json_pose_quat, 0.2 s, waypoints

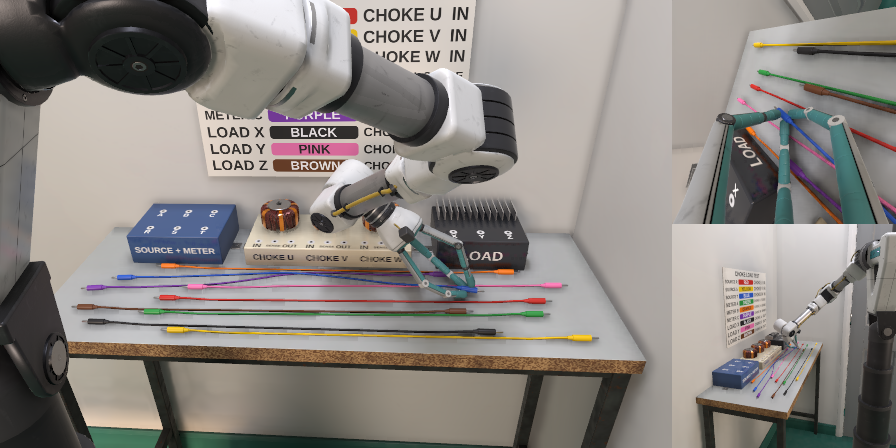R 370 -624 20, -32 -70 -64, 27 59 -76, 9, tips 0 -12 200, 11 7 202, -6 5 199. Base. Camera -383 -293 616, 86 -10 -50, -14 -99 -3
{"arm": {"position": [0.370, -0.624, 0.020], "rotation": [0.089, -0.194, -0.886, 0.412], "gripper": 0.009, "thumb": [0.000, -0.012, 0.200], "index": [0.011, 0.007, 0.202], "middle": [-0.006, 0.005, 0.199]}, "base": [0.000, 0.000, 0.000]}

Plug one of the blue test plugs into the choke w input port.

{"arm": {"position": [0.369, -0.624, 0.021], "gripper": 0.000, "thumb": [0.000, -0.009, 0.199], "index": [0.003, 0.001, 0.199], "middle": [-0.005, 0.003, 0.199]}}
